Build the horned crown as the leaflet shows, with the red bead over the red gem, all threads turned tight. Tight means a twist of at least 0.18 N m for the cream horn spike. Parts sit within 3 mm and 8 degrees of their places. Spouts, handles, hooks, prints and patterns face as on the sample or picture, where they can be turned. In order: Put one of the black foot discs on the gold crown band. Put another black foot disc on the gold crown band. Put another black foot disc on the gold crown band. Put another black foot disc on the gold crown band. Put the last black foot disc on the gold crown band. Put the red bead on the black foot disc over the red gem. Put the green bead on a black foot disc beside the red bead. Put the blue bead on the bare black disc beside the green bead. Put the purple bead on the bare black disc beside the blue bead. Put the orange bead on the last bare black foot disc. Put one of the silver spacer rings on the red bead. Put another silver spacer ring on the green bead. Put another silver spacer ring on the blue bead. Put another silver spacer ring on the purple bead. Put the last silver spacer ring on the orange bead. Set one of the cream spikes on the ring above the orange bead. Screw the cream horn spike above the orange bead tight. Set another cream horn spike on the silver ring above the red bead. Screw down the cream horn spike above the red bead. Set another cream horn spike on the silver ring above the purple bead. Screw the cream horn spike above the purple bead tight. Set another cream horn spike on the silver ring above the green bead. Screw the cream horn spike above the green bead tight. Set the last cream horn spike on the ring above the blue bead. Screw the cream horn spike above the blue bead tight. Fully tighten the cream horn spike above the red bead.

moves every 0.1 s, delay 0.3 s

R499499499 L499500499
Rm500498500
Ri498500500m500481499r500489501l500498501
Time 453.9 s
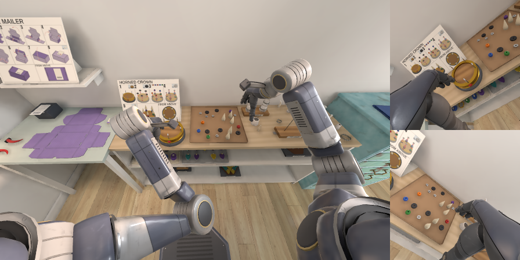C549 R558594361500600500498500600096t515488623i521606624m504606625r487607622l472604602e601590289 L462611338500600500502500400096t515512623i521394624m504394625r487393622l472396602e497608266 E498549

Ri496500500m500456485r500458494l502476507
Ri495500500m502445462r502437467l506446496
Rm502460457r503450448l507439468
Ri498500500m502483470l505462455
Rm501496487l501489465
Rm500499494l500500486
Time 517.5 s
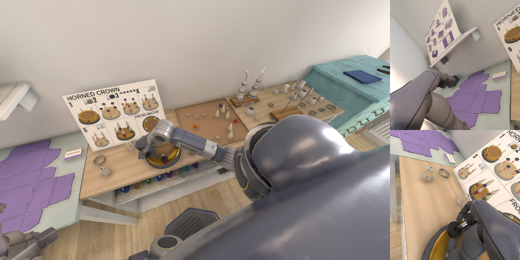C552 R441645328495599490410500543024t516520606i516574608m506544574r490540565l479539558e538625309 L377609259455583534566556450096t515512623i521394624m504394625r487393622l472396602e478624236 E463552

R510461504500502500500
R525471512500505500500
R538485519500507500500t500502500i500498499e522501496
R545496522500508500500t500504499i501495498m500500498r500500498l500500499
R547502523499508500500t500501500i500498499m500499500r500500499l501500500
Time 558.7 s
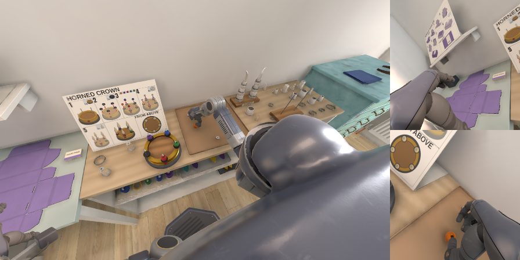C552 R501648381490599494446500584021t516522607i517572608m507543574r490540566l479539560e556625301 L377609259455583534565556450096t515512623i521394624m504394625r487393622l472396602e478623236 E463552

hold
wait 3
R499499498
hold
hold
hold
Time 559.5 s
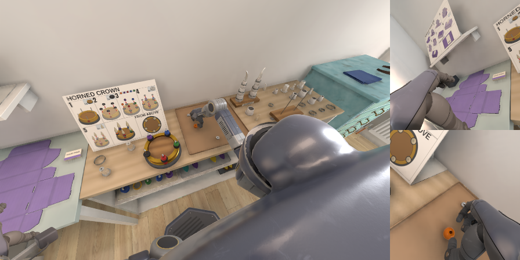C552 R502651382491599494446500584021t516522607i517572608m507543574r490540566l479539560e556625299 L377609259455583534566556450096t515512623i521394624m504394625r487393622l472396602e478623236 E463552

R500504499
R500509498
R500513498
R500514499t501504500i501495500
R500511499t501505500
R500508499i501494500
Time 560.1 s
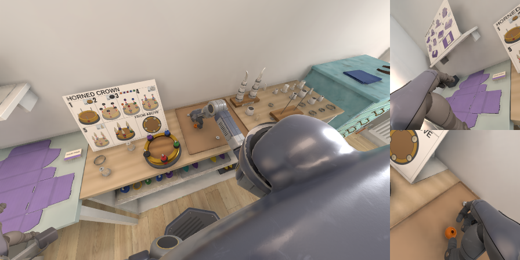C552 R502653381491599494446500584021t516522607i517572608m507543574r490540566l479539560e556626298 L377609259455583534566556450096t515512623i521394624m504394625r487393622l472396602e478623236 E463552

R500504499i501494500
Rt500501500i500494500
Rt500502500i500497500
Rt500500499i500498498l500500499
Rt501503498i501497497m500500498r500500498l500501498
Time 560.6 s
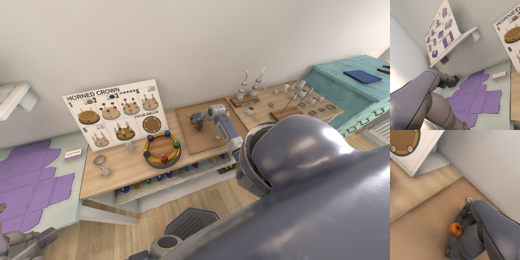C552 R502659381491599494446500584013t517527607i518565608m507543574r490540566l479539560e555627296 L377609259455583534566556450096t515512623i521394624m504394625r487393622l472396602e478623236 E463552

Rt500505498i501495497m500500497r500500497l501500497
R500498499m500500497r500500497l501501497
R500493499t500505498i501493498m500500497r500500497
R500486499m500500497r500500497l501501498
R500475499m500500497r500500497l500500498
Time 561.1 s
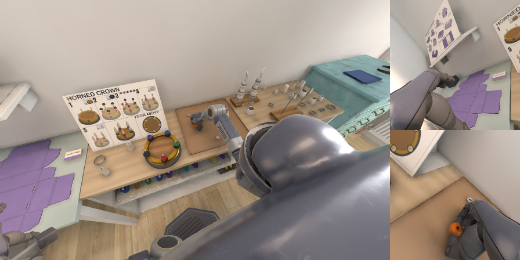C552 R502659381491599494446500584010t518528606i518563607m507543572r490540564l479539558e555627296 L377609259455583534566556450096t515512623i521394624m504394625r487393622l472396602e478623236 E463552

R499464498500499500500m500500497r500500497l500500498
R494456494e509489519
R487456487500498500500m500500497r500501497l500501498
R476467477500495500500
R467480469500492500500
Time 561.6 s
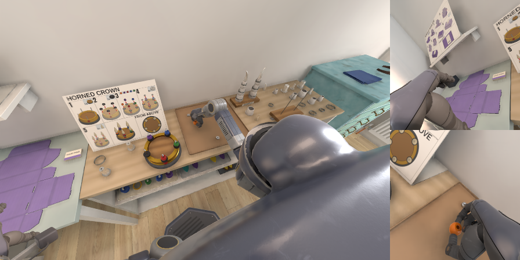C552 R502649381491599494445500584009t518529606i518564608m507543568r490540560l479540554e556625300 L377609259455583534566556450096t515512623i521394624m504394625r487393622l472396602e478623236 E463552

R463489465500491500500m500501498r500501499l500501498
R462493464500491500500e491501504
R462494464500492500500e491499507
R462493465500492500500m500501499r500501499
R462493464500492500500
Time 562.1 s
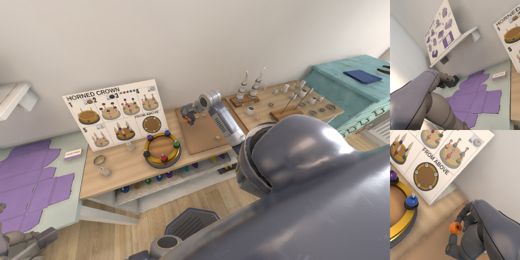C552 R488633369491599493437500577009t518529606i518564608m507543564r490541557l478541552e555623305 L377609259455583534566556450096t515512623i521394624m504394625r487393622l472396602e478624236 E463552

R462493464500492500500
R462494464500491501500
R462494465499491501500e482493516
R462493465499492500500
R463494465500492500500
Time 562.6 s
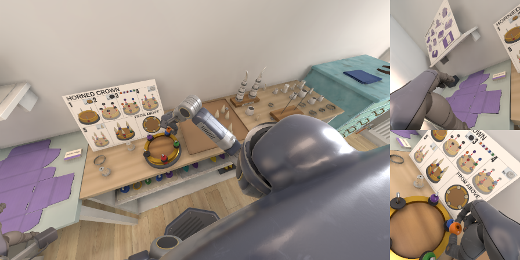C552 R466630350493599492426500567010t518529606i518564608m507545563r490542556l478542551e548623310 L377609259455583534566556450096t515512623i521394624m504394625r487393622l472396602e478624236 E463552

R468497469500493500500
R474500475500494501500
R484505484500496501500
R492508491
R497506496t499503498i502491496r499501500
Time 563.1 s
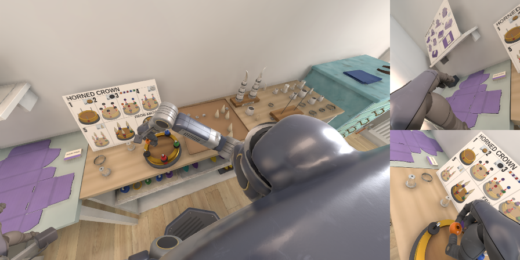C552 R446627332495599491416501555010t518529606i518564608m507545563r490542556l478542551e536619318 L377609259455583534566556450096t515512623i521394624m504394625r487393622l472396602e478624236 E463552

hold
hold
hold
hold
hold
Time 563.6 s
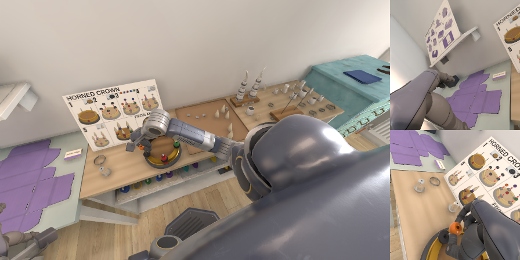C552 R441630328494599490414500551010t518529606i518564608m507545563r490543556l478542551e533619318 L377609259455583534566556450096t515512623i521394624m504394625r487393622l472396602e478624236 E463552

hold
R501499500
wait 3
R501501499
R501503500
R501504500
R501504499
